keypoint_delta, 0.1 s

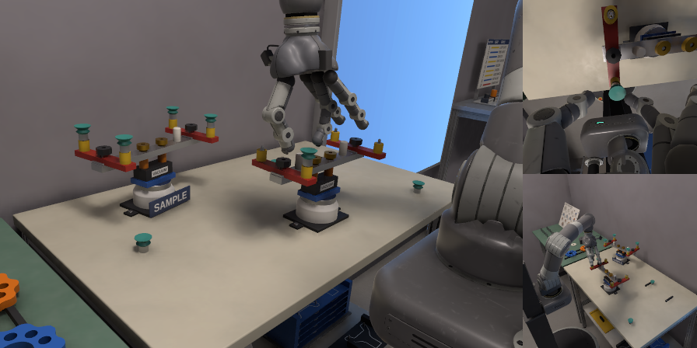R 87 201 754, 10 99 -3, 80 -6 59, 48, tips 0 -37 175, 30 123 158, 0 34 178, -30 122 159. Base. Camera 428, 2 34 94, 100 -6 0

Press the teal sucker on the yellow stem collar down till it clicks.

R486499490497501497504500502t500500500i500501499m500500500r500502498 B500500500
